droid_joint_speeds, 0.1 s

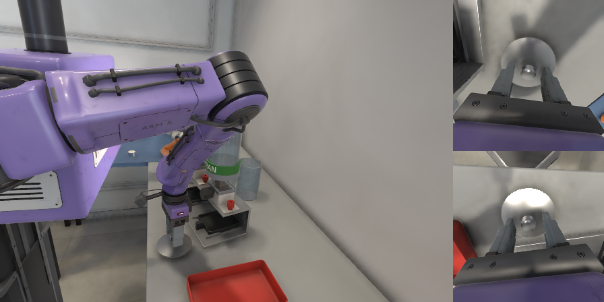R joints 104 -11 49 109 -77 -51 113, 273 57 43, 0 0 -100, -28 96 0, 48. L joints 156 121 11 105 -90 -101 55, 372 482 41, 0 0 -100, -28 96 0, 48. Torso joints 778. Base. Camera 253 -525 538, 24 90 -36, 97 -22 8

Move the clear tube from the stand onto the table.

[0.19, 0.13, 0.14, 0.15, 0.19, -0.09, -0.07, 0.48, -0.11, -0.03, 0.23, 0.13, 0.17, -0.20, 0.11, 0.49, 0.005, 0.000, 0.000, 0.00]
